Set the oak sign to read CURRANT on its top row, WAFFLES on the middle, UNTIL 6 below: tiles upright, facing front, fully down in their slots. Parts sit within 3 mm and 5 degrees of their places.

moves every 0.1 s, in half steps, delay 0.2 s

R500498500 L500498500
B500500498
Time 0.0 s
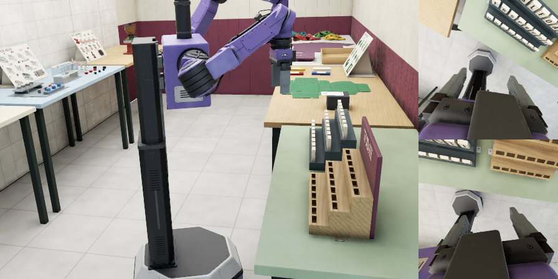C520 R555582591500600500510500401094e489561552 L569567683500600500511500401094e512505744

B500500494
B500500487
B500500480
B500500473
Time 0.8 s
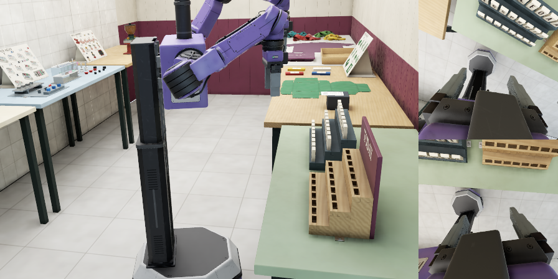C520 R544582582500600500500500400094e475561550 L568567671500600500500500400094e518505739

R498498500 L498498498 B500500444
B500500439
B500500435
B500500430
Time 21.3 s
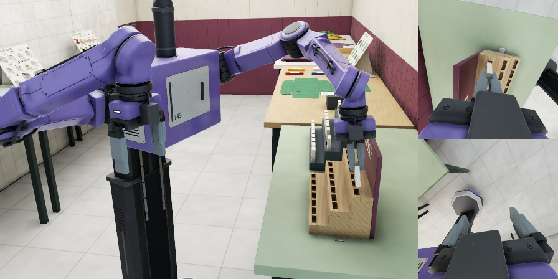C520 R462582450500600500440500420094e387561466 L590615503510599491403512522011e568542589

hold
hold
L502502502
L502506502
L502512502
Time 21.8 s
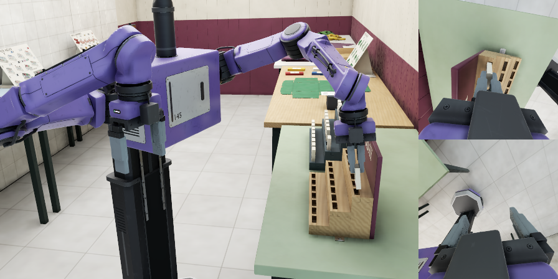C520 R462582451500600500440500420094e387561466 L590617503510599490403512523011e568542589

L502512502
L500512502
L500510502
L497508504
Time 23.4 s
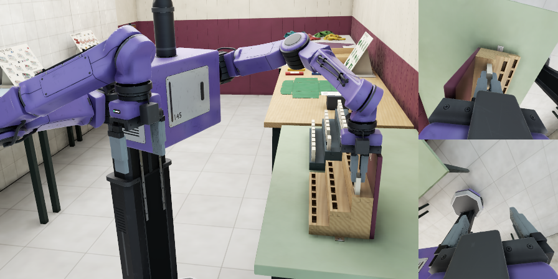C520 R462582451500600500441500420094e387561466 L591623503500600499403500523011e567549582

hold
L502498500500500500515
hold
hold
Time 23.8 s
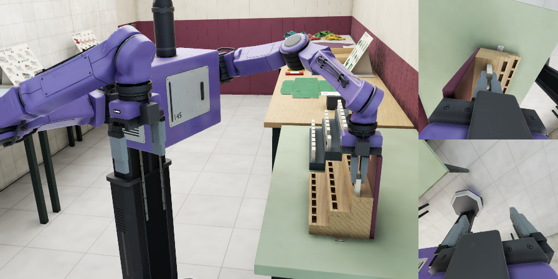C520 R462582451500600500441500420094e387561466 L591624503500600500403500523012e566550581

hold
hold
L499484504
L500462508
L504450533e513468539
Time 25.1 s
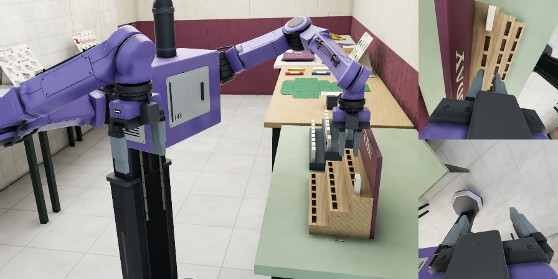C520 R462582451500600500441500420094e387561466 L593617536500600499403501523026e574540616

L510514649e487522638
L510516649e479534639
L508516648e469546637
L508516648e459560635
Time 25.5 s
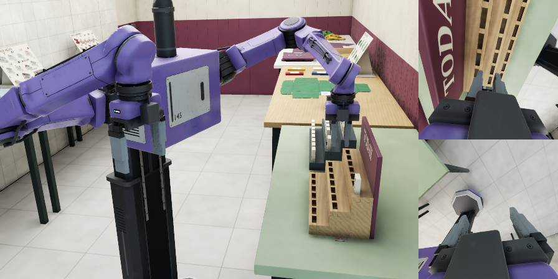C520 R462582451500600500440500420094e387561466 L595619561500600499403501523026e573543640

L508516648e448576632
L508514646
L508516646
L508516646
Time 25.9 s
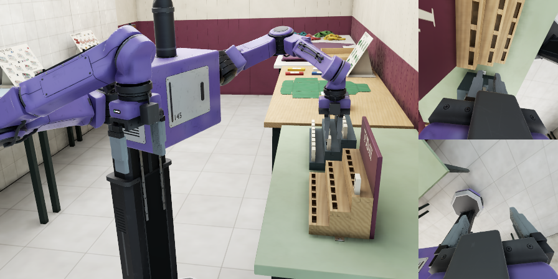C520 R462582451500600500441500420094e387561466 L597622586500600499403500523026e565555663

L508516646
L508516648
L508516648
L508518648
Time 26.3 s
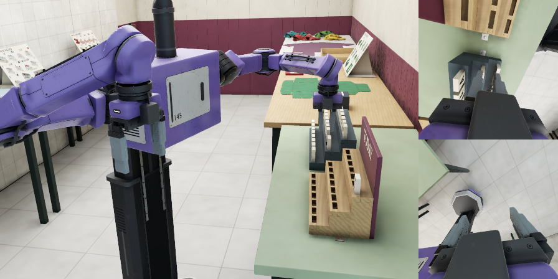C520 R462582451500600500441500420094e387561466 L598624610500600498403500523026e549578679

L510520649
L510526649
L508532648
L508546638
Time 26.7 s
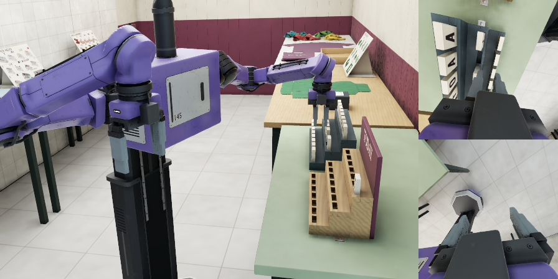C520 R462582451500600500440500420094e387561466 L599628634500600498403501523026e534592683

L505558621e445558487
L505570591504500501500e459560480
L503572556e471548480
L501564529e480530488
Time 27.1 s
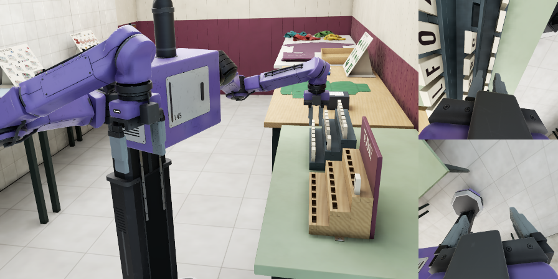C520 R462582451500600500440500420094e387561466 L601637655500600499403500523026e524602682

L500548512e487512495
L499530506e492504500
L500514502
hold
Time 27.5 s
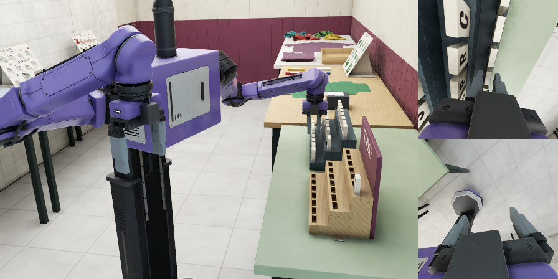C520 R462582451500600500440500420094e387561466 L601646658500600500403500523026e522605681

hold
L500498500500500500474
hold
hold
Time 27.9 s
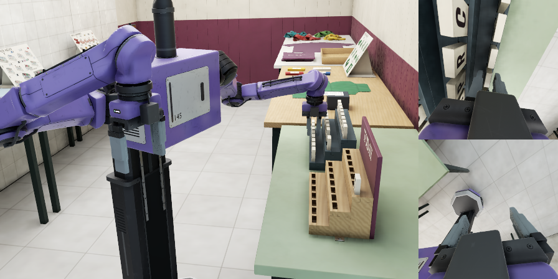C520 R462582451500600500441500420094e387561466 L601647658500600500403500523017e521605681

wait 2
L500484500
L500462500
L500428498
L500400492e520448522
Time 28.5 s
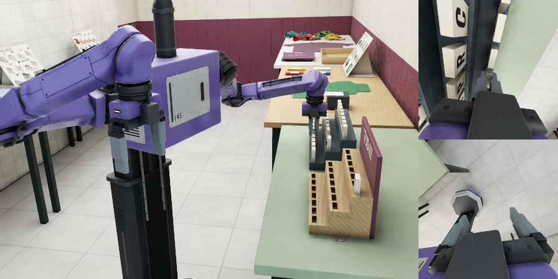C520 R462582451500600500441500420094e387561466 L601646658500600500403500523011e522604681

L499382475e528436524
L497378453e539428520
L495396422
L492426393
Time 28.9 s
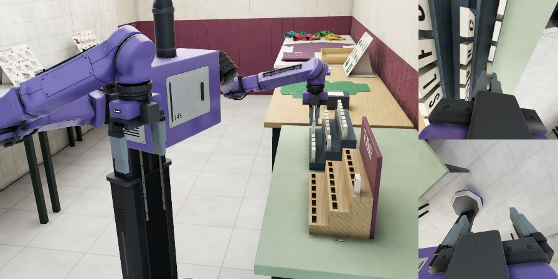C520 R462582451500600500441500420094e387561466 L601630656500600500403500523011e526594685

L492458372
L490478362
L491490358
L490492355498500500500
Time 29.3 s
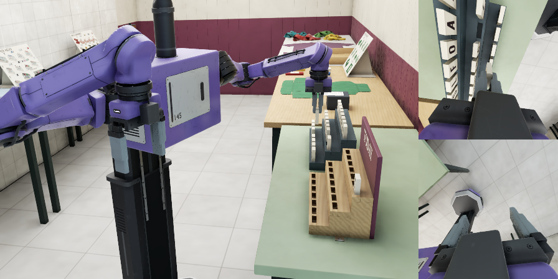C520 R462582451500600500440500420094e387561466 L600618639500600501403500523011e536583685

L490494355
L490492355
L492492356
L492494354496500497500
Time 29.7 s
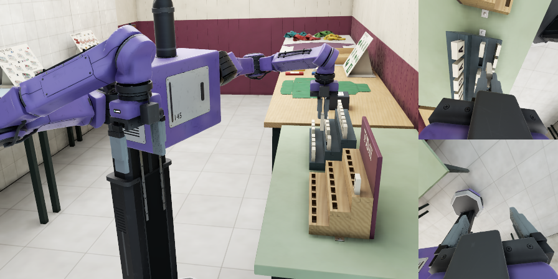C520 R462582451500600500441500420094e387561466 L598617618500600501403499523011e546576681

L492494354494500497500
L492494354493500495500
L492492354493500495500
L492492354493500495500
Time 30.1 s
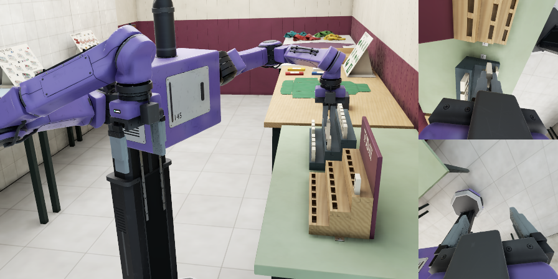C520 R462582451500600500441500420094e387561466 L597616594500600501403500523011e561562669

L492492354493500495500
L494492354491500494500
L494492354491500492500
L494492354491500492500e525474374
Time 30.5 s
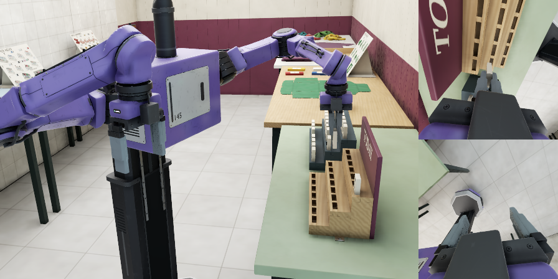C520 R462582451500600500440500420094e387561466 L596616569503600498403503523011e571551651

L492494354e517482371
L492494354493500495500e510494374
L493498358493500495500
L494500366493500493500
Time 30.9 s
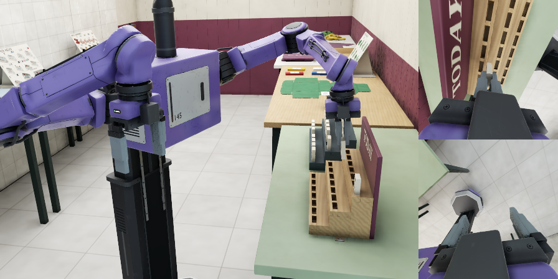C520 R462582451500600500441500420094e387561466 L594615545506600495403507523011e576545629

L496504387493500495500
L498508408
L500514439
L501518465496500497500
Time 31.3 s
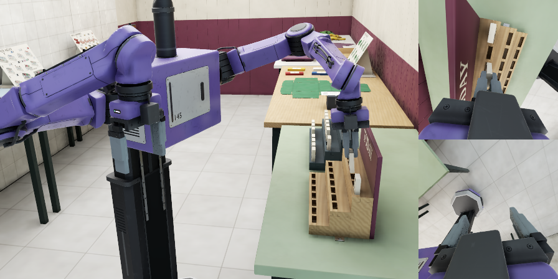C520 R462582450500600500441500420094e387561466 L593616521509599492403511523011e575545605

L502514488
hold
hold
L500500500
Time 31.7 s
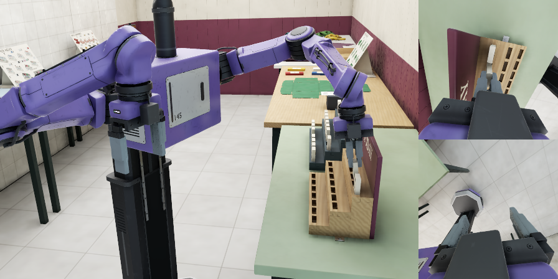C520 R462582450500600500441500420094e387561466 L593619515510599490403512522011e574546601

hold
hold
hold
hold
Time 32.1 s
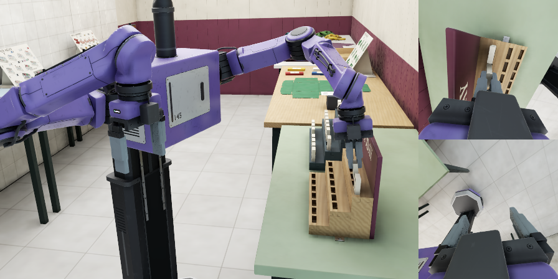C520 R462582451500600500440500420094e387561466 L593619515510599490403512522011e574547601

L500500502
L500504502
L500508502e504512501
L499508506
L497504507
L499504506504500503500
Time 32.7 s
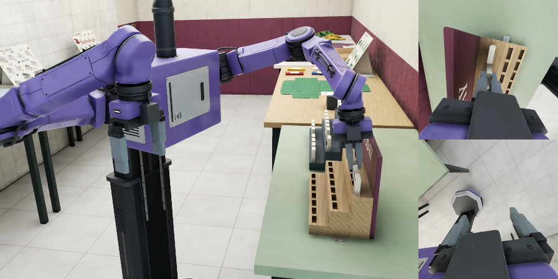C520 R462582451500600500440500420094e387561466 L593620515510599490403512522011e575547601

L502506502507498507500
L504508499510500510500
L505510497510500510500
L505510497511500508500
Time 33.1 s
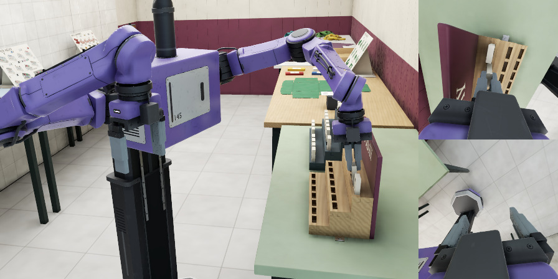C520 R461582451500600500440500420094e387561466 L593621515508599492403510522011e575549600

L505508497509500508500
L505506497509500508500
L505508497
L502506498504500503500
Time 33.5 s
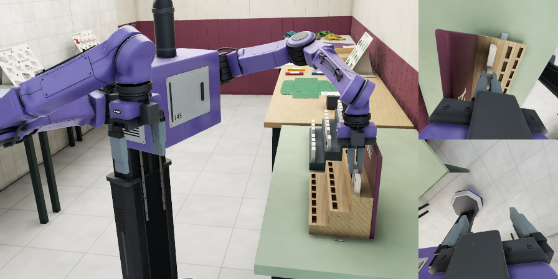C520 R462582451500600500440500420094e387561466 L593623515503600497403504523011e574550597

hold
L502500500
hold
hold
L502500500500500500515
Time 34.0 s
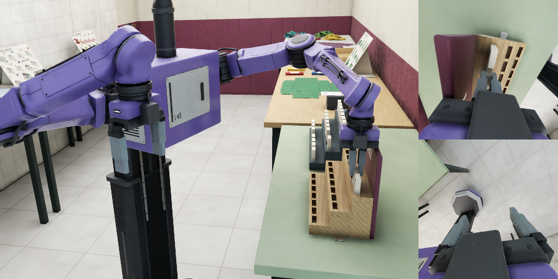C520 R461582451500600500441500420094e387561466 L594624514500600500403500523011e573552594

hold
hold
hold
L500488500
L500466500
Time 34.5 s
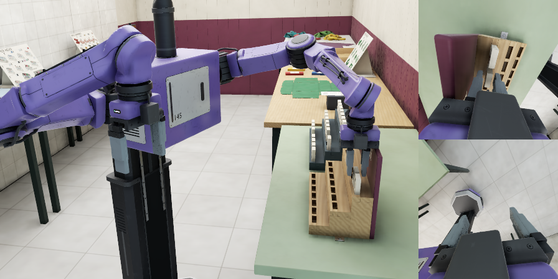C520 R462582451500600500441500420094e387561466 L594624515500600500403500523026e573552594

L501438504
L503410517e498462522
L507394538e502458541
L516394566
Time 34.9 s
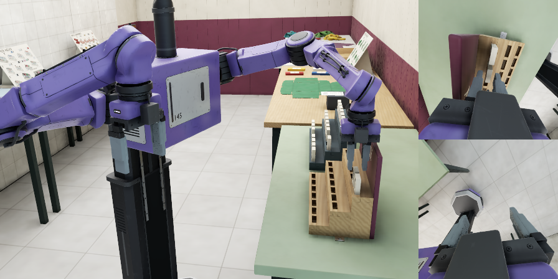C520 R462582450500600500440500420094e387561466 L594618515500600500403500523026e573549595

L522410596
L528438620
L531466634e510490624
L534490641e508506628
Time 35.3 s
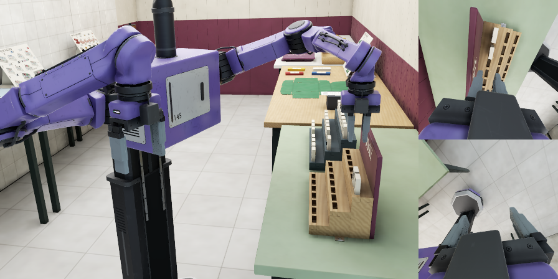C520 R462582450500600500441500420094e387561466 L597601529501600499403501523026e574540610

L535504643e501518631
L533512643e494524625
L533514643e486532624
L533516643e481540617
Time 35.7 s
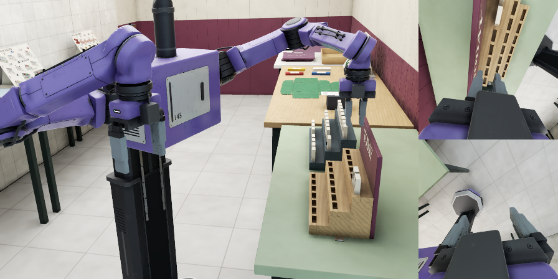C520 R462582451500600500441500420094e387561466 L603600552501600499403501523026e575542632

L533518643e474546611
L533520643e467550608
L531526643e462554599
L532532641e460558590
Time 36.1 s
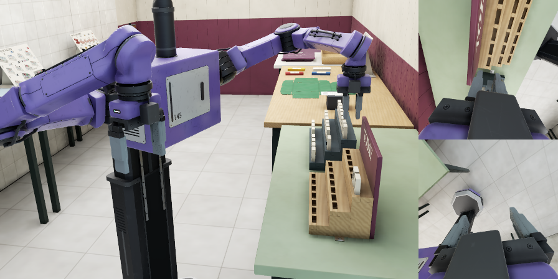C520 R462582451500600500440500420094e387561466 L608603576500600499403501523026e571549651

L529542632
L528558620
L522570598
L514574564
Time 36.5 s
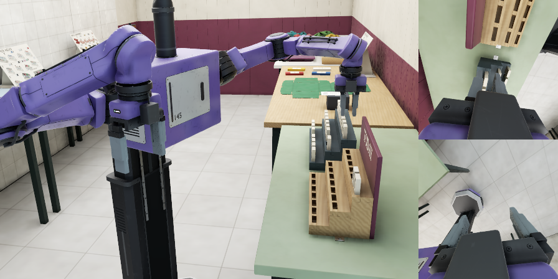C520 R462582451500600500440500420094e387561466 L613608595500600499403500523026e565556663

L508568534
L503554515
L501536506
hold
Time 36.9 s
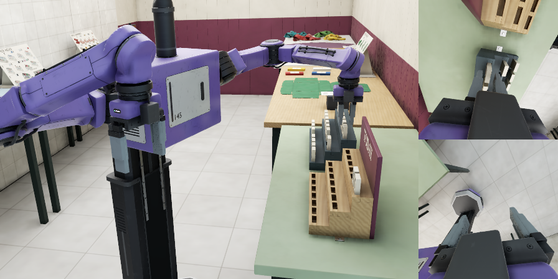C520 R462582451500600500440500420094e387561466 L615621606500600500403500523026e560564670

hold
L500500500
hold
hold
L500498500500500500474
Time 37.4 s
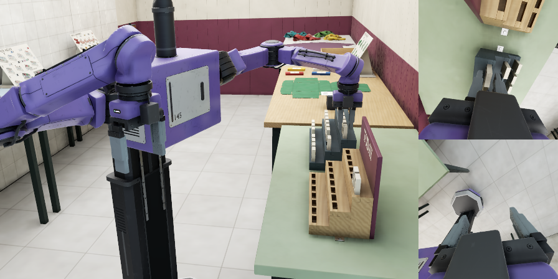C520 R462582451500600500440500420094e387561466 L615624606500600500403500523026e560564670

hold
hold
hold
L500496500
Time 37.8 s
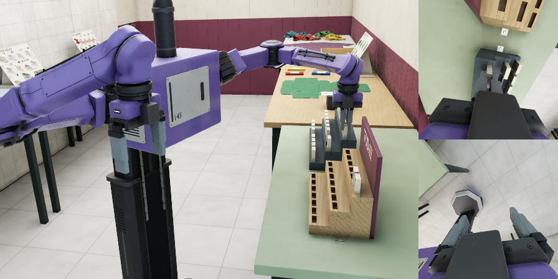C520 R462582451500600500441500420094e387561466 L615624606500600500403500523011e560564670

L500478500
L498456498
L494432476
L486422448
L478432412
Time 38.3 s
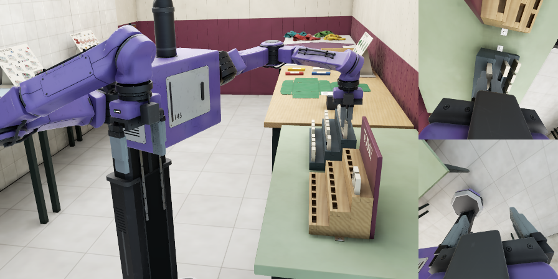C520 R462582451500600500441500420094e387561466 L615618606500600499403500523011e560563670

L469456386
L466478371
L463494364e546456411
L464502362498500500500e543464406
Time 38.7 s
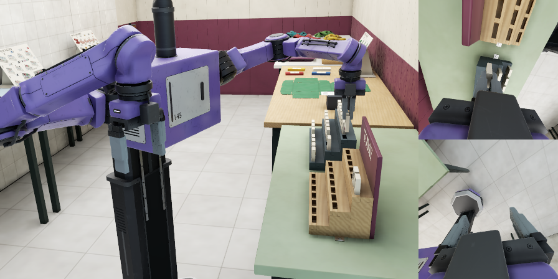C520 R462582451500600500440500420094e387561466 L612610592500600500403500523011e565557664

L464506361e538468401
L464508361494500497500e532474400
L464510361493500495500e526478399
L465512359491500492500e520482398
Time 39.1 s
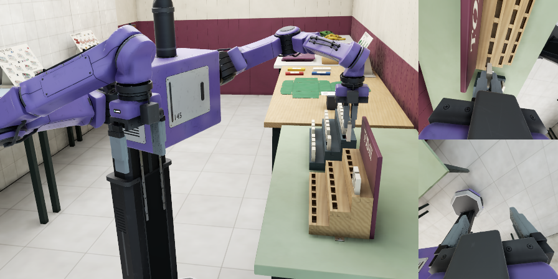C520 R462582451500600500441500420094e387561466 L605610566500600500403500523011e574548643

L466512361490500490500e516488395
L467514365490500490500e510494398
L472516374490500490500e504500405
L476520395489500492500e502506419
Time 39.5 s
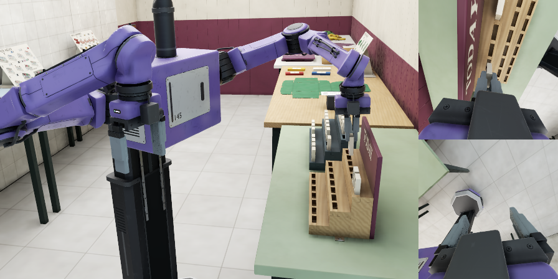C520 R462582451500600500440500420094e387561466 L599613543505600496403506523011e577546625

L482520417489500492500
L490522447
L495522475
L502516492
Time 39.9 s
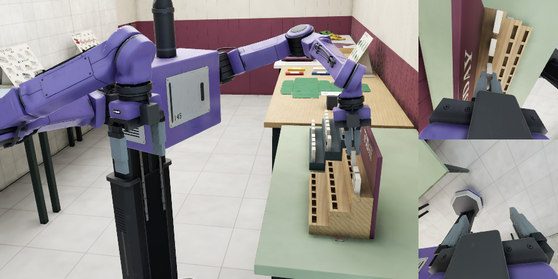C520 R462582450500600500440500420094e387561466 L596616527510599492403511522011e577546613

hold
hold
L500498500
hold
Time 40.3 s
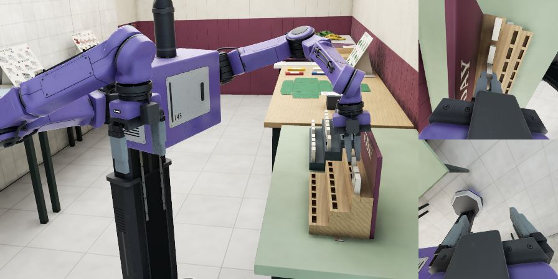C520 R462582451500600500441500420094e387561466 L596619526510599491403512522011e577547613

hold
L500500500
L500504500
L500508500
L497508504
L495504507
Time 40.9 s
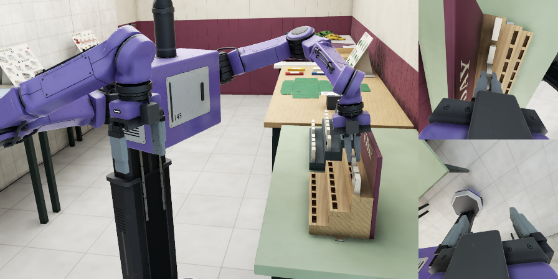C520 R462582451500600500441500420094e387561466 L596620526510599491403512522011e577547612

L497504507502500502500
L499504504505500505500
L502508500509500508500
L504510499510500510500
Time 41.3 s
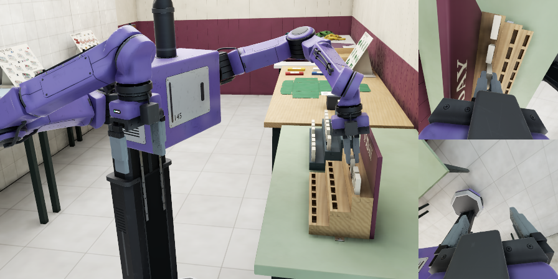C520 R462582451500600500440500420094e387561466 L595620527509599491403511522011e577548613

L505512497510500510500
L505510497510500510500
L505508497509500508500
L505508497507500507500
